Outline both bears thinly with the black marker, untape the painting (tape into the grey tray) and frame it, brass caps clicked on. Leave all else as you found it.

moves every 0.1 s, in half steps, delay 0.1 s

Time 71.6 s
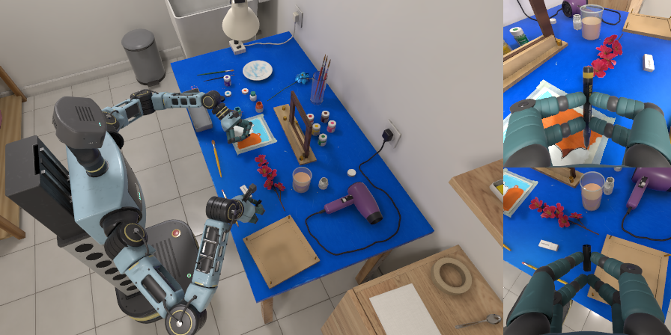C555 R489758386539582542573500432006t519489631i519511631m481506630r481494630e442745298 L482781478562557447435500424002t519510607i519491607m481491607r481509607e372759516

Ri502489495 L551490514
Ri502489495 L571494521
Ri502489495 L583496526
Ri502489495 L585496526
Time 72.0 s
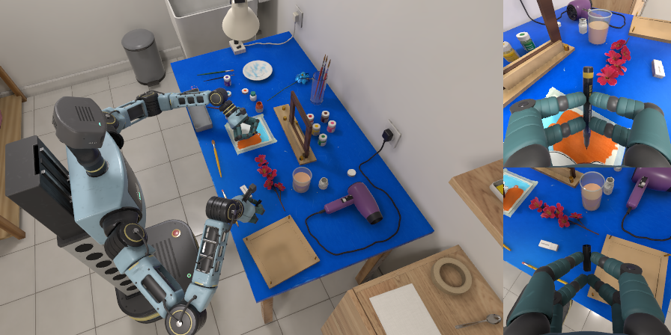C555 R489758386539582542573500432006t519489631i519511631m481506630r481494630e442745298 L492780482562557446435499424002t519510607i519491607m481491607r481509607e382759512

Ri502489495 L581496524
Ri502489495 L565500519
Ri502489495 L544508512
Ri502489495 L524510507
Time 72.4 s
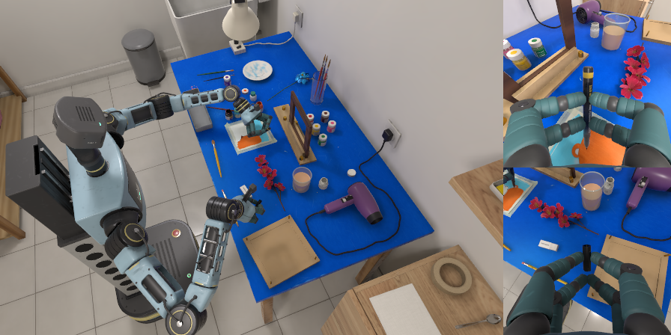C555 R489758386539582542573500432006t519489631i519511631m481506630r481494630e442745298 L504780485562557446435499424002t519510607i519491607m481491607r481509607e394756506

Ri502489495 L510508502
Ri502489495
Ri502489495
Ri502489495
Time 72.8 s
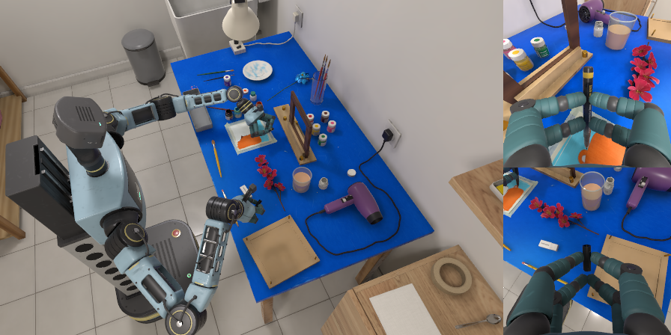C555 R489758386539582542573500432006t519489631i519511631m481506630r481494630e442745298 L505781485562557447435500424002t519510607i519491607m481491607r481509607e395756505

Ri502489495
Ri502489496
Ri502489496
Ri502489496 L498500502
Ri502488495 L500500502
Ri502488495 L502500504
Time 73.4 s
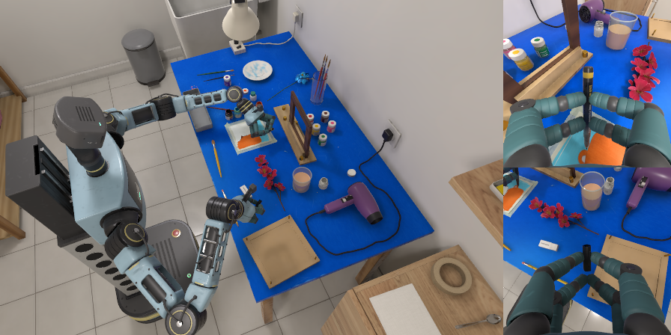C555 R489758386539582542573500432006t519489631i519511631m481506630r481494630e442745298 L505781485562557447435500424002t519510607i519491607m481491607r481509607e395756505

Ri502488495 L504500504
Ri502488495 L504500506
Ri502488495 L504500508
Ri502488495 L502500508
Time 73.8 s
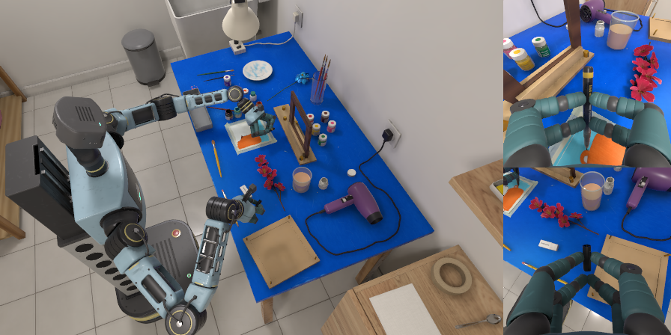C555 R489758386539582542573500432006t519489631i519511631m481506630r481494630e442745298 L506781486562557447435500424002t519509607i519491607m481491607r481510607e396756504

Ri502488495 L502500508
Ri502488495 L500500508
Ri502488495 L498498510
Ri502488495 L496500510
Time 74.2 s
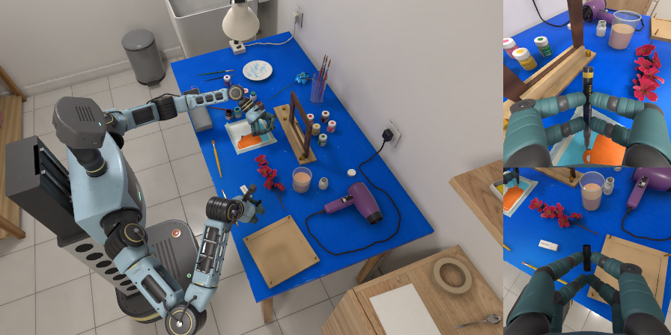C555 R489758386539582542573500432006t519489631i519511631m481506630r481494630e442745298 L507781487562557447435500424002t519510607i519491607m481491607r481510607e397755504

Ri502488495 L496500510
Ri502488495 L494500508
Ri502488495 L494498508
Ri502488495 L492498508
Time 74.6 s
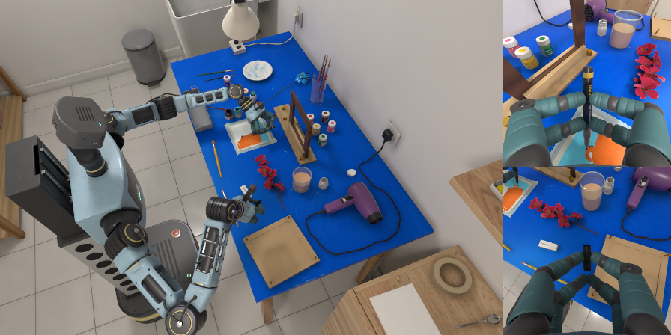C555 R489758386539582542573500432006t519489631i519511631m481506630r481494630e442745298 L506781489562557447435500424002t519510607i519491607m481491607r481510607e396755504

Ri502488495 L492498508
Ri502488495 L490500506
Ri502488495 L490500502
Ri502488495 L488498499
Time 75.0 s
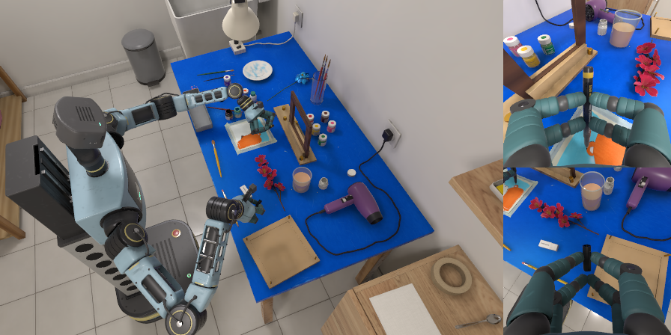C555 R489758386539582542573500432006t519489631i519511631m481506630r481494630e442745298 L505781490562557447435500424002t519510607i519491607m481491607r481509607e395755505

Ri502488495 L488498499
Ri502488495 L490498498
Ri502488495 L490500498
Ri502488495 L490500496
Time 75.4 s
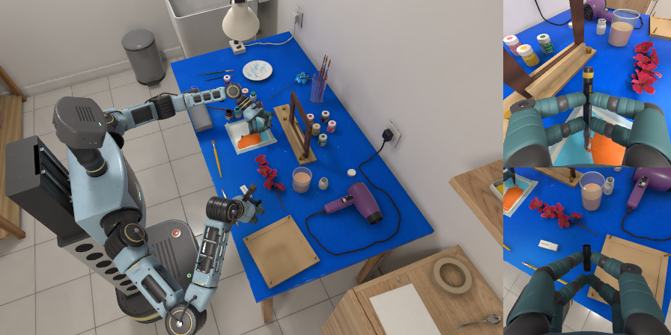C555 R489758386539582542573500432006t519489631i519511631m481506630r481494630e442745298 L504781490562557447435500424002t519510607i519491607m481491607r481509607e394756506

Ri502488495 L490500494
Ri502488495 L490500492
Ri502488495
Ri502488495 L496498496500500500500
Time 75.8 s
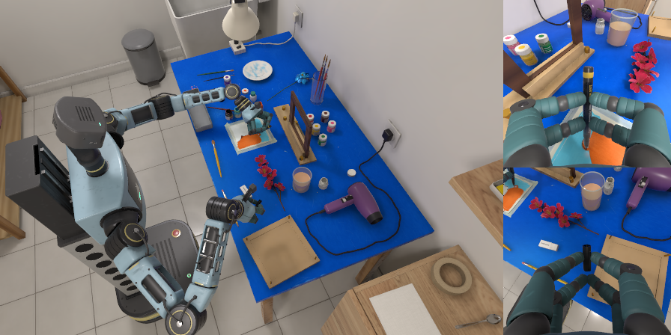C555 R489758386539582542573500432006t519489631i519511631m481506630r481494630e442745298 L502781489562557447435500424002t519510607i519491607m481491607r481509607e392757507

Ri502488495
Ri502488495
Ri502488495
Ri502488495
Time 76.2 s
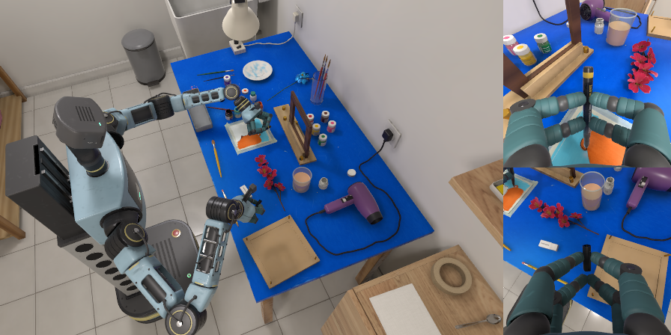C555 R489758386539582542573500432006t519489631i519511631m481506630r481494630e442745298 L502781489562558447435500424002t519510607i519491607m481491607r481509607e392757507

Ri502488495 L494496502
Ri502488495 L490490504
Ri502488495 L480488507
Ri502488495 L471488511
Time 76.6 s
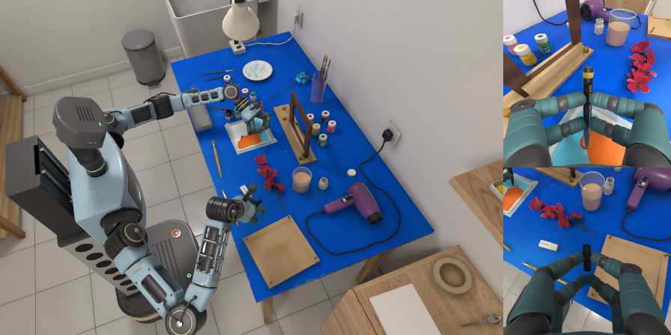C555 R489758386539582542573500432006t519489631i519511631m481506630r481494630e442745298 L501780489562557447435500424002t519510607i519491607m481491607r481509607e391757507

Ri502488495 L469496511
Ri502488495 L476504509
Ri502488495 L484508503
Ri502488495 L492508502
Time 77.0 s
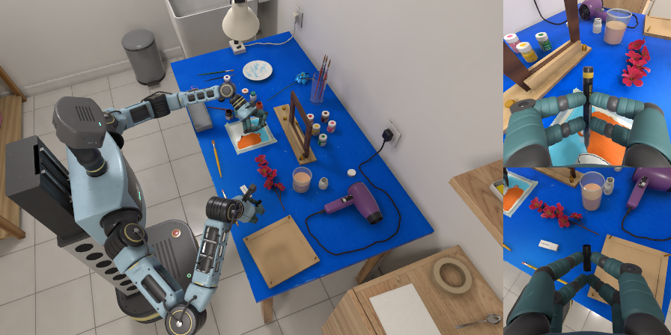C555 R489758386539582542573500432006t519489631i519511631m481506630r481494630e442745298 L497780491562557447435500424002t519510607i519491607m481491607r481509607e387758510

Ri502488495
Ri502488495
Ri502488495
Ri502488495
Ri502488495
Ri503488495
Ri503488495
Ri503488495 L506498496
Ri503488495 L514500495
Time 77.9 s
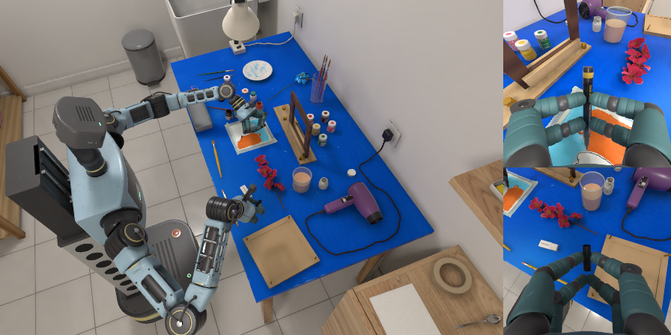C555 R489758386539582542573500432006t519489631i519511631m481506630r481494630e442745298 L497781491562557447435500424002t519510607i519491607m481491607r481509607e387758510

Ri503488495 L520500493
Ri503488495 L520500493
Ri503488495 L518500491
Ri503488495 L516500491
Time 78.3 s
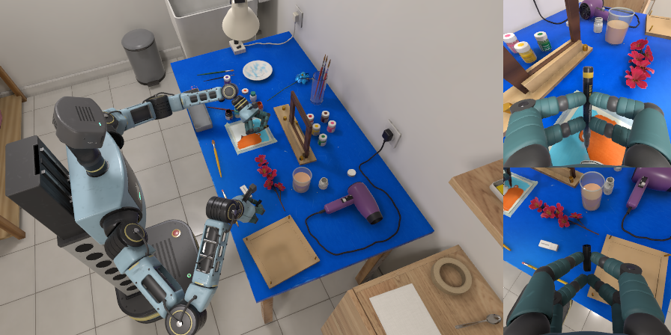C555 R489758386539582542573500432006t519489631i519511631m481506630r481494630e442745298 L501781489562557447435500424002t519510607i519491607m481491607r481509607e391757507

Ri503488495 L512500491
Ri503488495 L510500490
Ri503488495 L510500490
Ri503488495 L511500488
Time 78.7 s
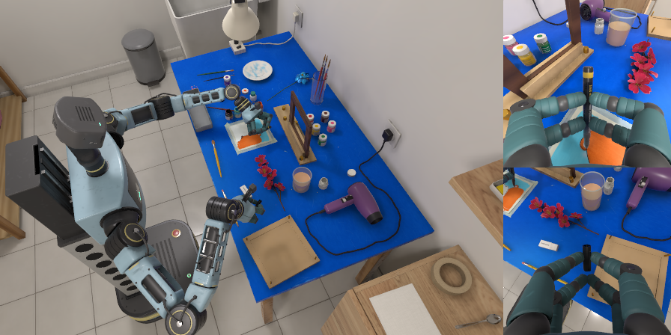C555 R489758386539582542573500432006t519489631i519511631m481506630r481494630e442745298 L503781488562558447435500424002t519510607i519491607m481491607r481509607e393757506

Ri503488495 L511500486
Ri503488495 L509500484
Ri503488495 L507498484
Ri503488495 L507498480
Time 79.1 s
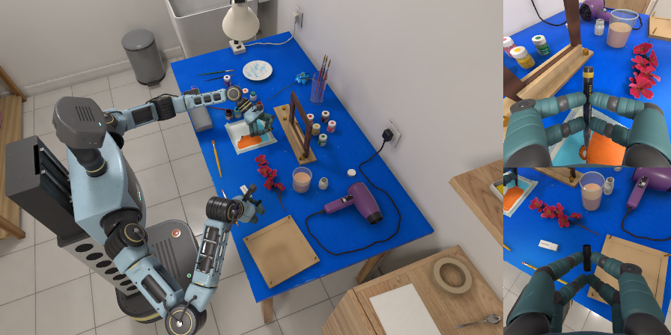C555 R489758386539582542573500432006t519489631i519511631m481506630r481494630e442745298 L505781486562558447435500424002t519510607i519491607m481491607r481509607e395757505

Ri503488495 L507500478
Ri503488495 L509500478
Ri503488495 L507500480
Ri503488495 L505498482
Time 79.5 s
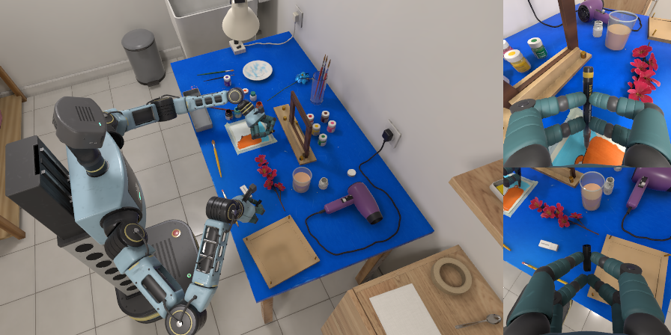C555 R489758386539582542573500432006t519489631i519511631m481506630r481494630e442745298 L506781482562558447435500424002t519510607i519491607m481491607r481509607e396757503

Ri503488495 L503500482
Ri503488495 L503500484
Ri503488495 L501500484
Ri503488495 L499498486
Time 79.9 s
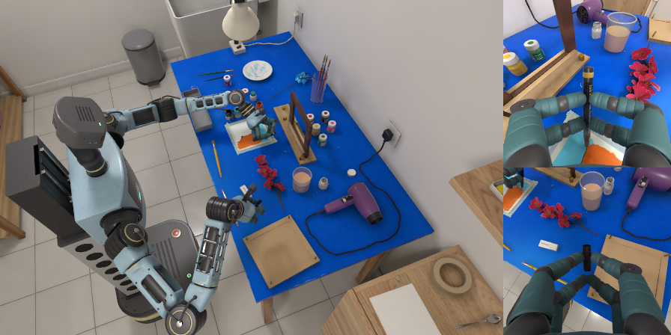C555 R489758386539582542573500432006t519489631i519511631m481506630r481494630e442745298 L507781480562558447435500424002t519510607i519491607m481491607r481509607e397757503

Ri503488495 L497498486
Ri503488495 L497500488
Ri503488495 L494500490
Ri503488495 L494500492
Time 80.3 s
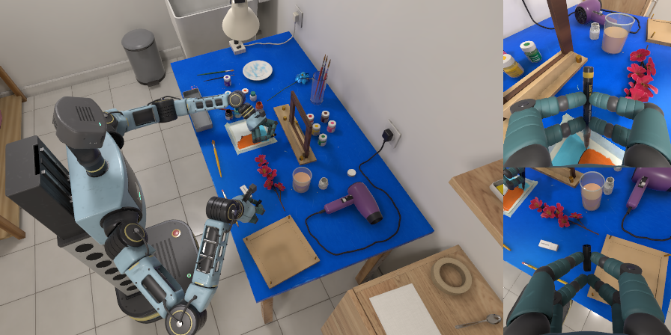C555 R489758386539582542573500432006t519489631i519511631m481506630r481494630e442745298 L507781478562558447435500424002t519510607i519491607m481491607r481509607e396757503

Ri503488495 L494500494
Ri503488495
Ri503488495 L498500498
Ri503488495
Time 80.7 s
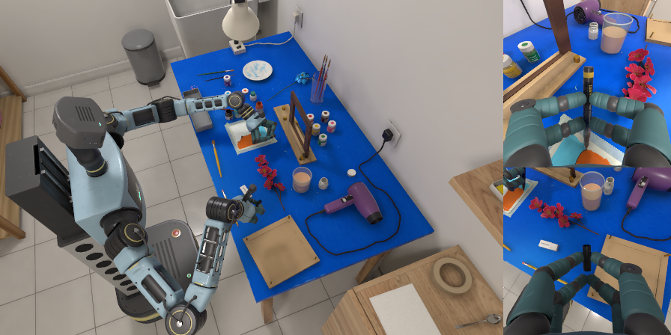C555 R489758386539582542573500432006t519489631i519511631m481506630r481494630e442745298 L507781477562558447435500424002t519510607i519492607m481491607r481509607e396758503

Ri503488495
Ri503488495
Ri503488495 L496496504
Rt499507497i503488495 L489488512
Ri503488495 L479486527
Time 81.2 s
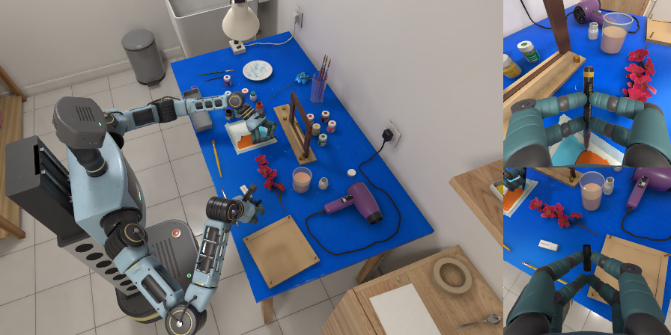C555 R489758386539582542573500432006t519489631i519511631m481506630r481494630e442745298 L506781477562558447435500424001t519509607i519492607m481491607r481509607e396758503

Ri503488495 L466488545
Ri503488495 L455492556
Ri503488495 L453494562
Ri503488495 L460498552
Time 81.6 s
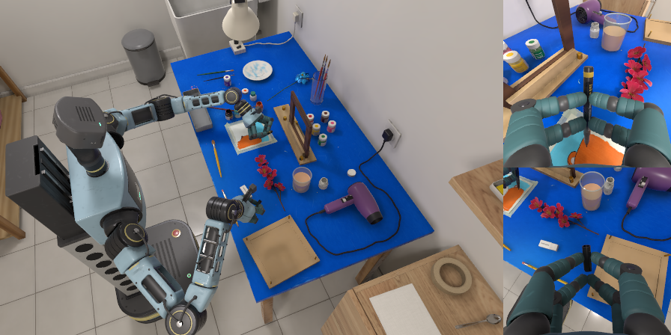C555 R489758386539582542573500432006t518489631i519511631m481506630r481494630e442745298 L501780484562557447435500424001t519509607i519492607m481492607r481509607e390758507

Ri503488495 L470506539
Ri502488495 L481510521
Ri502488495 L492508510
Ri502488495 L496504504
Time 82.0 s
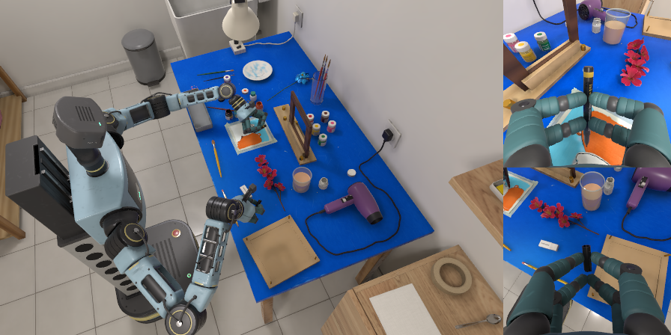C555 R489758386539582542573500432006t518489631i519511631m481506630r481494630e442745298 L497781490562557447435500424001t519509607i519492607m481492607r481509607e387759509

Ri502488495
Ri502488495
Ri502488495
Ri502488495
Ri502488495 L498504502
Rt501506498i502488495
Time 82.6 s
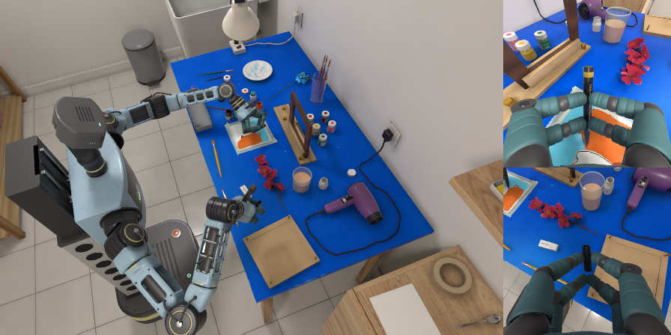C555 R489758386539582542573500432006t518489631i519511631m481506630r481494630e442745298 L497781491562557447435500424001t519509607i519492607m481492607r481509607e387759509

Ri502488495 L498502504
Ri502488495 L498502502
Ri501488495 L502500500
Rt500507497i501488495 L506500498
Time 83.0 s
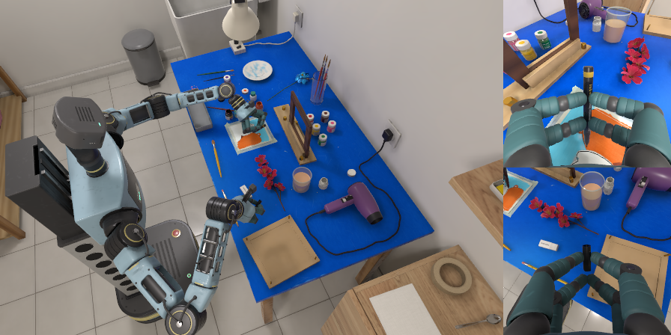C555 R489758386539582542573500432006t519489631i519511631m481506630r481494630e442745298 L497781491562558447435500424001t519509607i519492607m481492607r481509607e387759509

Ri501488495 L510500496
Ri501488495 L512498497
Ri501488495 L512498495
Ri501488495 L512500495
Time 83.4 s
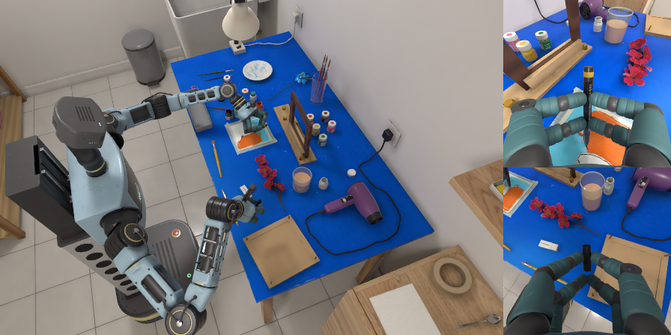C555 R489758386539582542573500432006t519489631i519511631m481506630r481494630e442745298 L499781491562558447435500424001t519509607i519492607m481492607r481509607e389758508

Ri501488495
Ri502488495 L502500498
Ri502488495
Ri502488495
Ri502488495
Ri502488495 Li500514486m500514487r500485488
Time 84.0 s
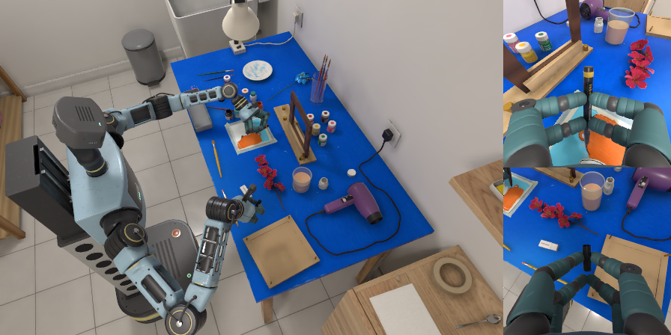C555 R489758386539582542573500432006t519489631i519511631m481506630r481494630e442745298 L500781490562558447435500424001t519509607i519492607m481492607r481509607e390758508

R491498512508500504500i502488495 L498492498500498500500
R481496529520496509500i502488495 L498482496500492504500
R472494549531494515500i502488495 L495466488502484508500
R465492559539492518500i502488495 L491450476504476510500
R463490560543492518500i502488495 L488432455505470512500
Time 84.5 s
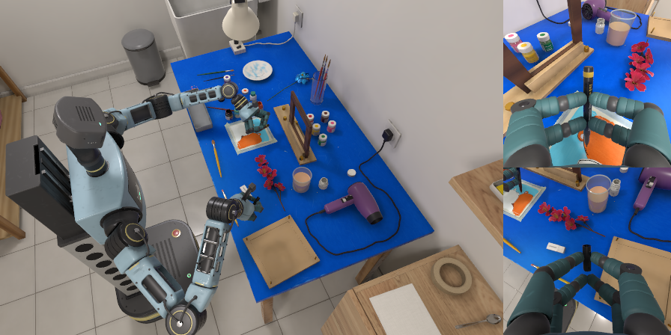C555 R486757391534579551574511434006t519489631i519511631m481506630r481494630e442747299 L500778489563560451439499421001t519509607i519492607m481492607r481509607e389756509

R463492560543492518500i502488495 L485418435505464516500
R463492560543492518500i502488495 L484408419507460518500
R465492563543492518500i502488495 L482404411507458518500
R463494562543492520500i502488495 L482402409507458518500
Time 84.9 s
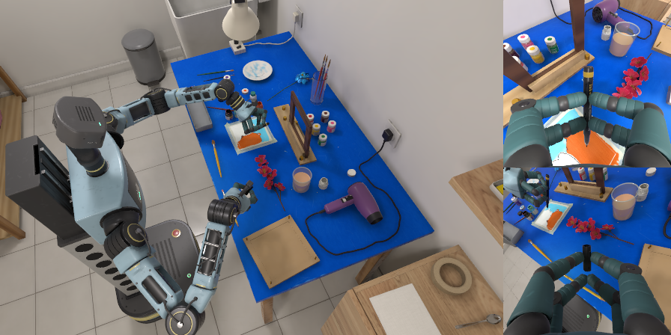C555 R480756402523567570575534443006t519489631i519511631m481506630r481494630e440752299 L498765479566567466457497410001t519509607i519492607m481492607r481509607e391750511

R463494562543492520500i502488495e491538514 L482400407505458518500
R463494562543492520500i502488495 L482400409505458520500
R463494564541492518500i502488495 L482402409505458520500
R463494564541492518500i502488495 L480410415505460518500
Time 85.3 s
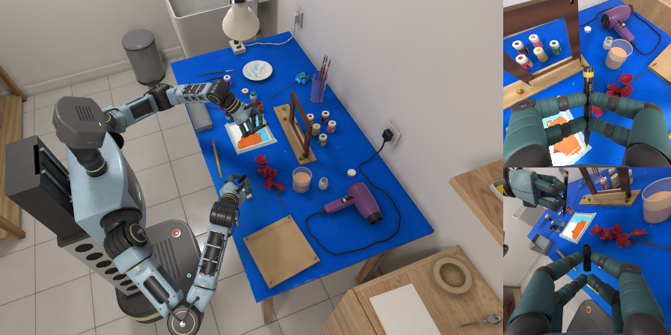C555 R474755413513550585572554457006t519489631i519511631m481506630r481494630e439758302 L495749464564575484479497402001t519509607i519492607m481492607r481509607e401740505

R463494564541492518500i502488495 L477422423505462516500
R463494564543492518500i502488495 L469446437505470512500e540444454
R463494564543492518500i502488495 L462474456504480508500
R463494566543494518500i502488495 L463494476502488506500
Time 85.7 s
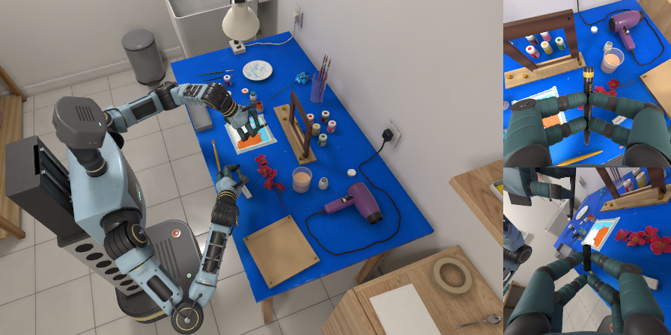C555 R468753424504530595567570475006t519489631i519511631m481506630r481494630e437768308 L491737452559581500500499400001t519509607i519492607m481492607r481509607e409730497

R463496570541494518500i502488495 L474502491
R467496575537494518500i502488495
R470496581529494513500i502488495
R476498579522496509500i502488495
